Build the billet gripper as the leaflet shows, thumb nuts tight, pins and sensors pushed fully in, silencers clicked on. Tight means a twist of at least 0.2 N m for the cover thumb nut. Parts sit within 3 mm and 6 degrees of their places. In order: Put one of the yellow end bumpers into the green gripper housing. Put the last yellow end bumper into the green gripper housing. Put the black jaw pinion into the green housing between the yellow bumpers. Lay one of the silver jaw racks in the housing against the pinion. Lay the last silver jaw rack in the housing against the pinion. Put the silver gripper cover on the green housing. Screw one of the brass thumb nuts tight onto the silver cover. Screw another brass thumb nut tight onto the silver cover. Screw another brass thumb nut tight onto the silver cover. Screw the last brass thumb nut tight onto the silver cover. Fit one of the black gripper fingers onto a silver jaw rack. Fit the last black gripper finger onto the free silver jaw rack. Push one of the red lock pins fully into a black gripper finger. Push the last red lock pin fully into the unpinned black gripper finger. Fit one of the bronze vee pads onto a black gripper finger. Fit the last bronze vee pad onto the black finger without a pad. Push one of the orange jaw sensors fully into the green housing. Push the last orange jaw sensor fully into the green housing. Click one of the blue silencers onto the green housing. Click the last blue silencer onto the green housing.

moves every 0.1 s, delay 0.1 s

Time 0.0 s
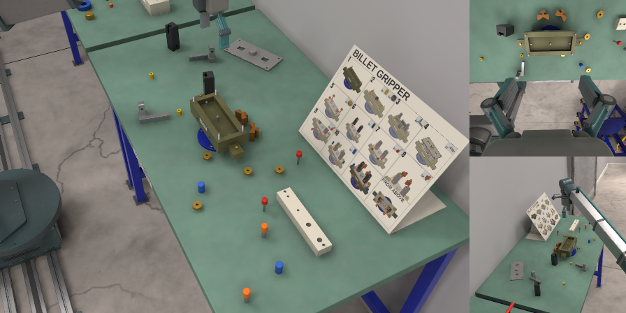C546 R487672516500600500545500411096e465624522

hold
R500498500
R500492500e500492500
R500483500e500483500
R500475500e500475500
R500470500e500470500
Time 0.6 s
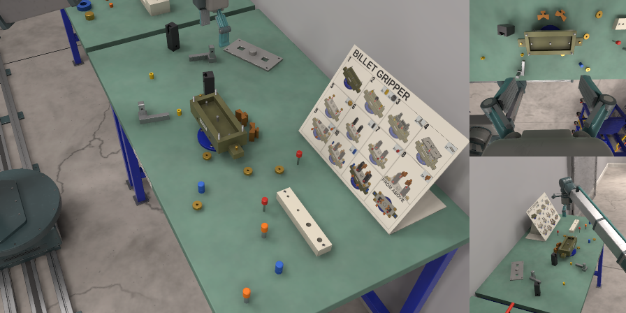C546 R487669516500600500545500411096e465621522

R500470500e500470500
R500472500e500472500
R500474500e500474500
R500475500e500475500
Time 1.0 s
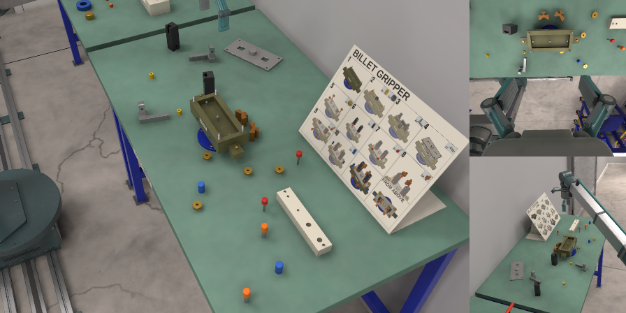C546 R487660516500600500545500411096e465611522

R500476500e500476500
R500477500e500477500
R500482500e500481500
R500489500
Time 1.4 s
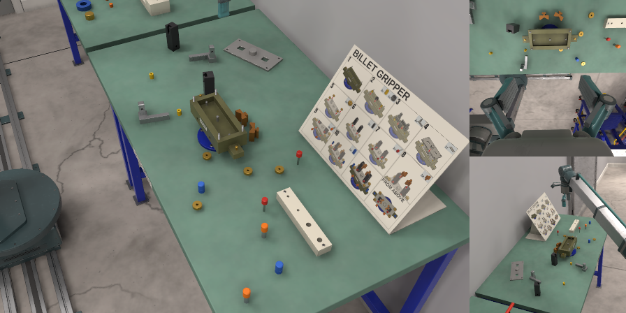C546 R487649516500600500545500411096e465602522

hold
hold
hold
hold
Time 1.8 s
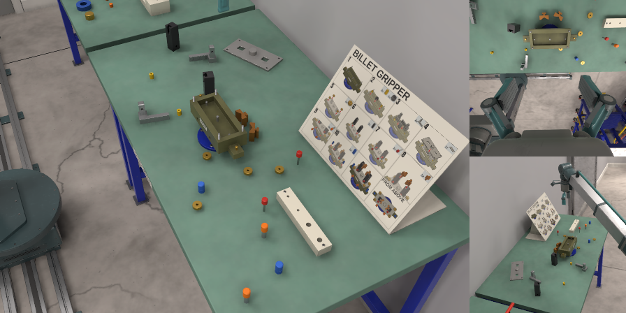C546 R487647516500600500545500411096e465599522

hold
R498506501500502500500
R496514503500505500491
R491528506500509500500
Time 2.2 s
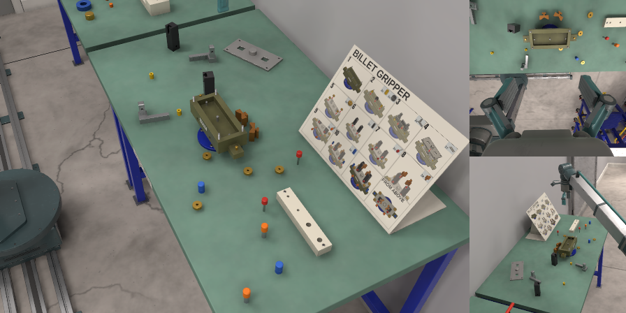C546 R487648517500600500544500410096e465599522

R488540510500513500482
R483553512500517500500
R481561514500520500488
R479565515500521500500
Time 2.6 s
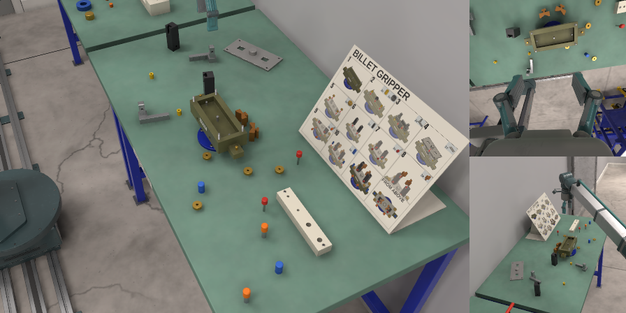C546 R482663520500600500528500404077e460611525

R479567516500521500487
R479567516500521500500
R480567515500522500487
R479566515500522500500
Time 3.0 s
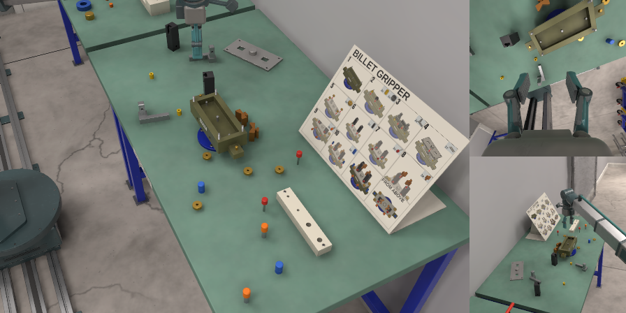C546 R475688526500600500501500400059e452633531

R479566515500522500487
R479566515500521500500
R479567515500521500488
R479567515500521500500
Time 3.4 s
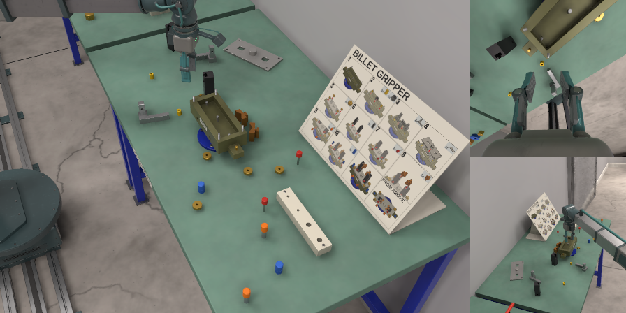C546 R468709531500600500477500403042e444655536

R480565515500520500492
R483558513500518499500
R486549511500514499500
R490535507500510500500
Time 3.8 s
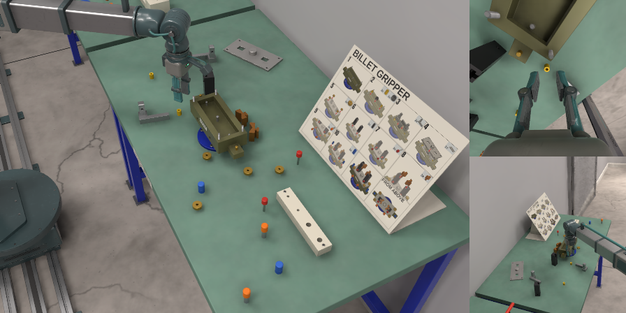C546 R461735537500600500451500413029e437676541

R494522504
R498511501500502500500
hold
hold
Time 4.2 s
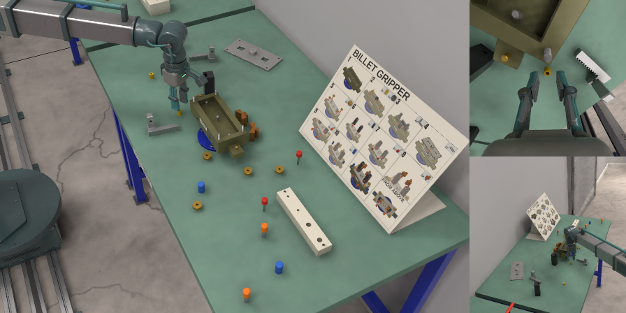C546 R459743538500600500446500416029e434684543

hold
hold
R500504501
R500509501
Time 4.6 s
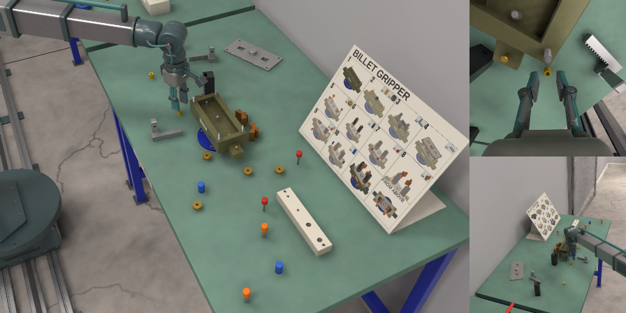C546 R459743538500600500445500416029e434685542

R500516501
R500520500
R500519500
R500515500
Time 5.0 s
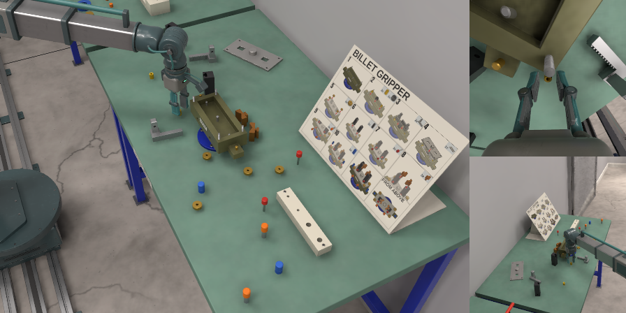C546 R459749538500600500445500416029e434689543

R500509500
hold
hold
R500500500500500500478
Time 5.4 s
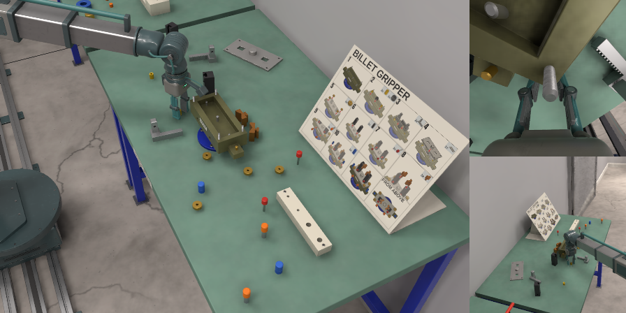C546 R459752538500600500445500416029e434692543

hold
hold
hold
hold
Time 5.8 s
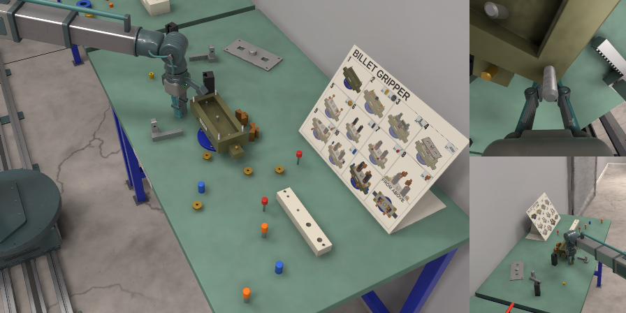C546 R459752538500600500445500416013e434692543

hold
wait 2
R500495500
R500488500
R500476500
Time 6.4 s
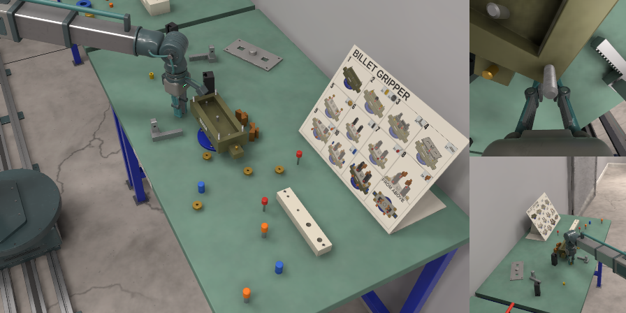C546 R459751538500600500445500416013e434692543

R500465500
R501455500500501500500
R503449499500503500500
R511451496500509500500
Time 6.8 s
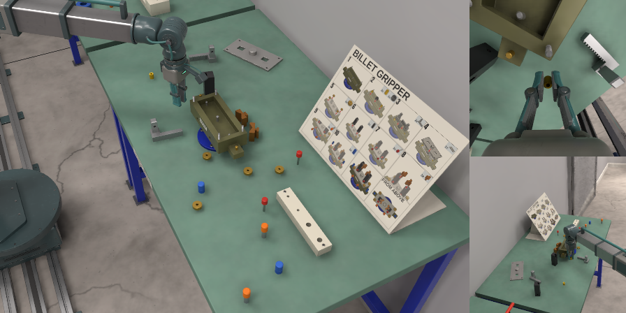C546 R459740538500600500445500416013e434682543

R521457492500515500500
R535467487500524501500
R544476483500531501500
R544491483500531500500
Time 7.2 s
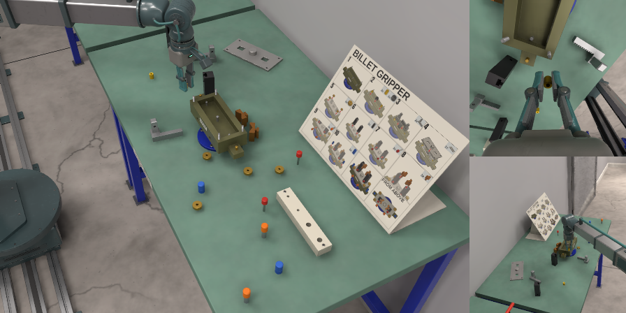C546 R467723535500600500428500430013e441668540

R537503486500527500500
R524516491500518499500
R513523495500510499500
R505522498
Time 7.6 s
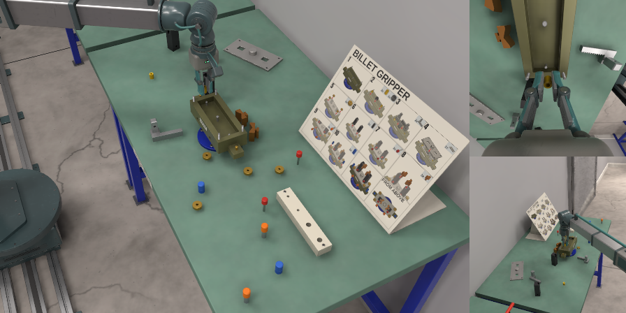C546 R480725530499600500410499455013e455668535

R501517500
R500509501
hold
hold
